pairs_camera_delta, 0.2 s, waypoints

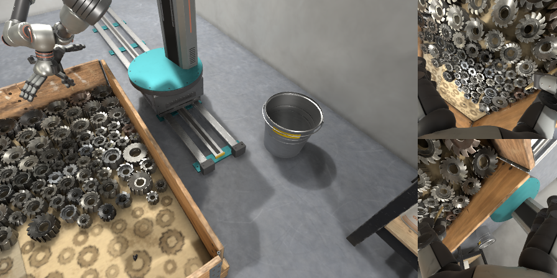R -614 -334 1168, 41 29 87, 11 -96 27, 126, tips 0 -102 125, 23 100 130, 0 98 133, -23 100 130. L -665 -195 1063, -18 82 54, 46 -41 78, 126, tips 0 103 125, 23 -102 129, 0 -102 129, -23 -100 130. Base. Camera 960, -1 -64 -77

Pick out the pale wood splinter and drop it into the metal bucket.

R: position x=+1 y=-2 z=-1 rotation rx=+0.1 ry=-0.2 rz=-0.5 thumb thumb_x=+0 thumb_y=+2 thumb_z=+3 index index_x=+0 index_y=+2 index_z=-1 middle middle_x=+0 middle_y=+5 middle_z=-5 ring ring_x=+0 ring_y=+2 ring_z=-1 | L: position x=+0 y=-1 z=-2 rotation rx=-0.1 ry=-0.2 rz=-0.1 thumb thumb_x=+0 thumb_y=-3 thumb_z=+3 index index_x=+0 index_y=-1 index_z=+0 middle middle_x=+0 middle_y=-1 middle_z=+0 ring ring_x=+0 ring_y=-2 ring_z=-2 | base forward=+0 left=+0 turn_left=+0.0
